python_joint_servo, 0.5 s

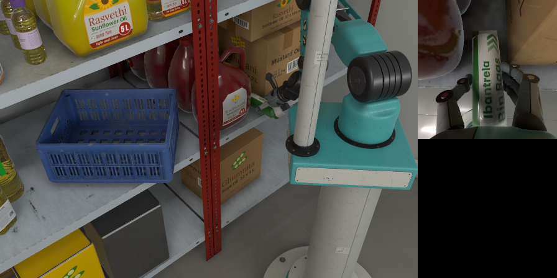R joints -20 74 129 -36 -57 36, 393 265 31, 45 51 -73, 75 -66 1, 45, tips 0 -30 121, 19 26 123, 0 29 123, -19 26 123. Camera -923 314 996, 75 9 -65, 10 -99 -3
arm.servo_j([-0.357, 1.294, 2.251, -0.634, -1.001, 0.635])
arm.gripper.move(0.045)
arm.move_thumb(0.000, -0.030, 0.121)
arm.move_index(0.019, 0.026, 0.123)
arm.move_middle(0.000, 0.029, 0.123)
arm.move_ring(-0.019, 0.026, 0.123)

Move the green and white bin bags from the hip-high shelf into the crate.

arm.servo_j([-0.096, 1.404, 2.413, -1.046, -0.950, -0.079])
arm.gripper.move(0.030)
arm.move_thumb(0.000, -0.009, 0.116)
arm.move_index(0.019, 0.015, 0.121)
arm.move_middle(0.000, 0.016, 0.120)
arm.move_ring(-0.019, 0.015, 0.121)
